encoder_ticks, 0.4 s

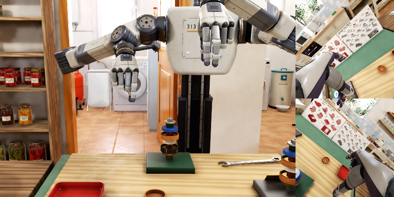R joints 33 65 -33 134 41 -72 48, 498 -248 245, 21 3 -98, 97 14 21, 72, tips 15 -12 123, 16 105 124, 6 44 74, -10 40 67, -22 39 60. L joints 85 4 -62 80 43 -101 60, 623 -50 370, 0 0 -100, -100 0 0, 96, tips 15 12 123, 24 -105 124, 6 -106 125, -10 -40 66, -22 -39 60. Torso joints 729. Base. Camera 1378 -158 423, -98 -5 -20, -5 100 0
2428,2786,1669,3568,2513,1232,2594,72,15,-12,123,16,105,124,6,44,74,-10,40,67,-22,39,60,3011,2097,1346,2959,2541,902,2732,96,15,12,123,24,-105,124,6,-106,125,-10,-40,66,-22,-39,60,729,0,0,2048

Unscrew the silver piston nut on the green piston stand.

2458,2657,1699,3577,2658,1091,2402,72,15,-12,123,16,106,124,6,44,74,-10,40,66,-21,39,59,3010,2097,1346,2960,2540,903,2732,96,15,12,123,23,-106,124,6,-106,125,-10,-40,66,-21,-39,61,730,0,0,2048
